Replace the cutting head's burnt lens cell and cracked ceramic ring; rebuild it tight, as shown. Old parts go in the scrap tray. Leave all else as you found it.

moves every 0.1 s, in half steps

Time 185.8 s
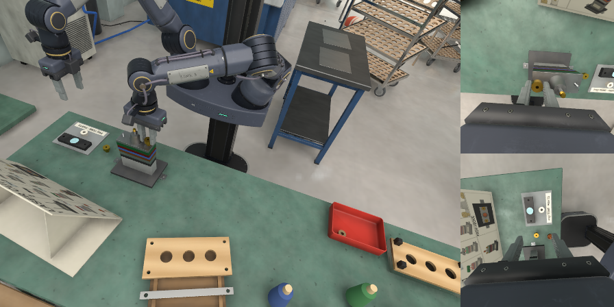C546 R394639429500600500532500595060e425553496 L458653398500600500403500524024e533579419

L503496502500388500500
L502496501500384500500
L502496501500386500500
L502496501500386500500
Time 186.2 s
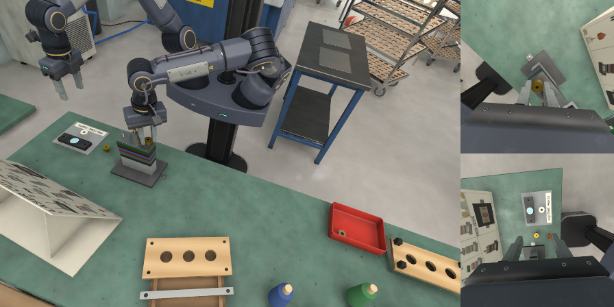C546 R394639429500600500532500595060e425553496 L458653398500600500416500445024e531576422

L502496501500384500500
L502496501500386500500
L502496501500386500500
L502496501500386500500
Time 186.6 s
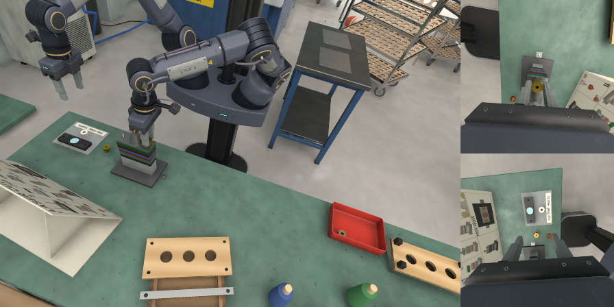C546 R394639429500600500532500595060e425553496 L458653398500600500484500401024e529573426

L502496501500386500500
L502496501500388500500
L502494501500386500500
L502494501500386500500e488494516
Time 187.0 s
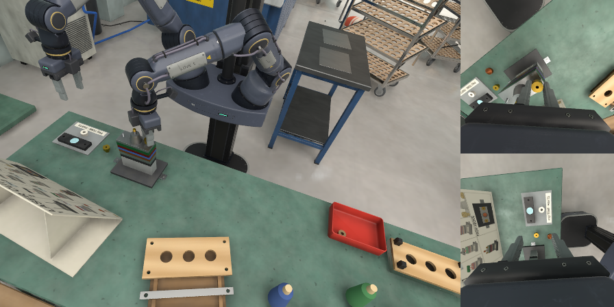C546 R394639429500600500532500595060e425553496 L458653398500600500563500423024e526570431

L502494501500388500500
L502494501500388500500
L502494501500384500500
L502494501500384500500
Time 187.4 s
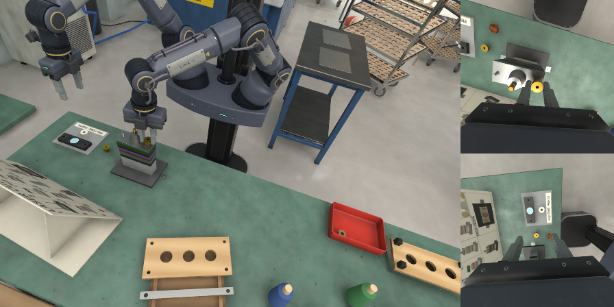C546 R394639429500600500532500595060e425553496 L458653398500600500600500495024e523568435

L502494501500386500500
L502494501500386500500
L502494501498388499500
L502494501498386499500
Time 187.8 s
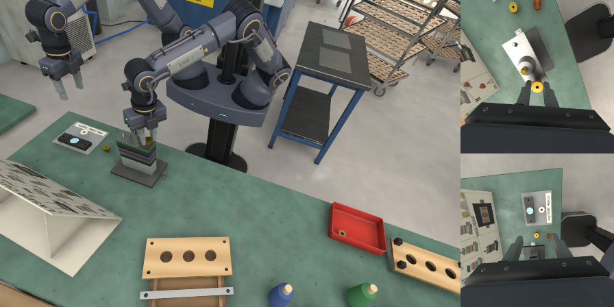C546 R394639429500600500532500595060e425553496 L458653398500600500571500571024e519567440

L502494501500388500500
L502492501500386500500
L502492501500384500500
L502492501500392500500
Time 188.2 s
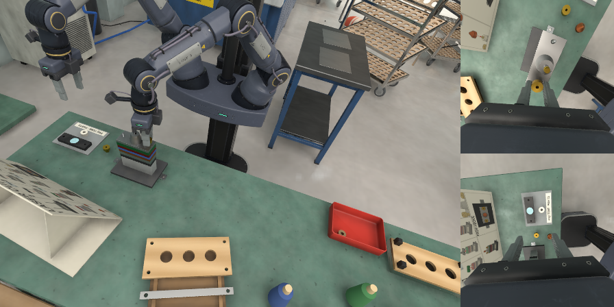C546 R394639429500600500532500595060e425553496 L458653398500600500497500600024e515566445

L502492501500414500500
L503492502500440500500
L503492502500450500500
L503494502500452500500e468508534
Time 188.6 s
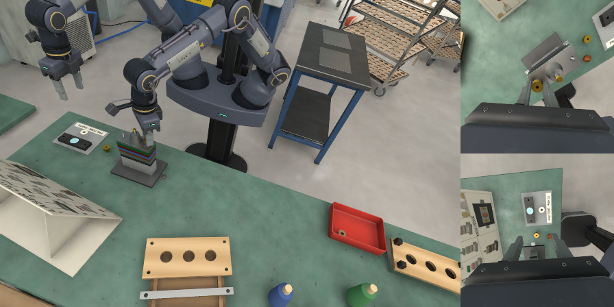C546 R394639429500600500532500595060e425553496 L458653398500600500447500585024e512566448

L503492502500462500500e456514546
L502492501498480499500
hold
hold
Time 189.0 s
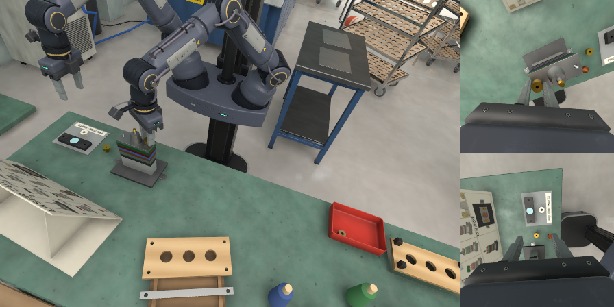C546 R394639429500600500532500595060e425553496 L458653398500600500432500574024e506568455

hold
L503492502500502500510
L503492502500502500508
hold
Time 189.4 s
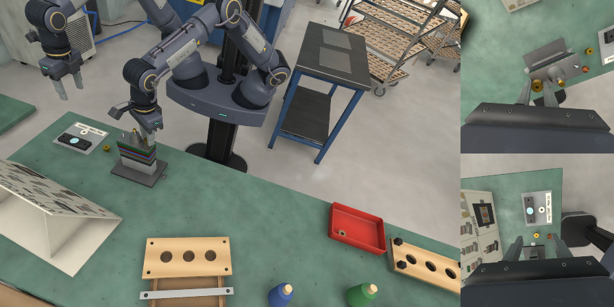C546 R394639429500600500532500595060e425553496 L458653398500600500433500574025e506568455

hold
hold
L504502500
L503502499500524500500
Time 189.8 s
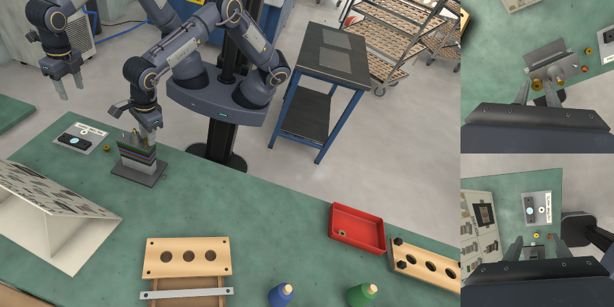C546 R394639429500600500532500595060e425553496 L458652398500600500434500575032e507568455

L503500499500568500500
L503500502500600500500
L503500502500612500500
L503500502500610500500
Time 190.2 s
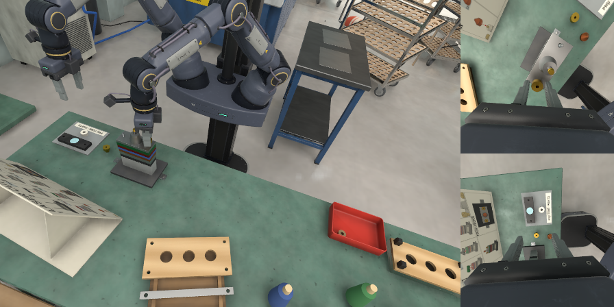C546 R394639429500600500532500595060e425553496 L458652398500600500499500600032e510567451

L502498501500612500500
L503500502500614500500
L503498502500610500500
L503498502502612501500
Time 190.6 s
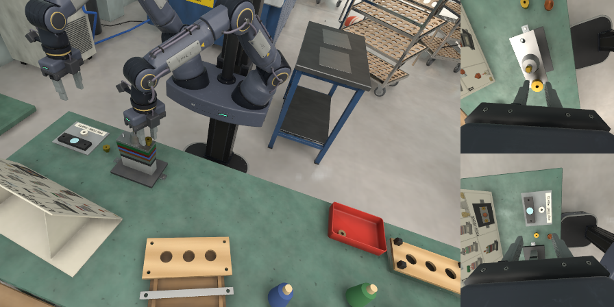C546 R394639429500600500532500595060e425553496 L458652398500600500573500569032e514566446

L502498501502612501500
L503500499500612500500
L502498501500614500500
L503498502500614500500
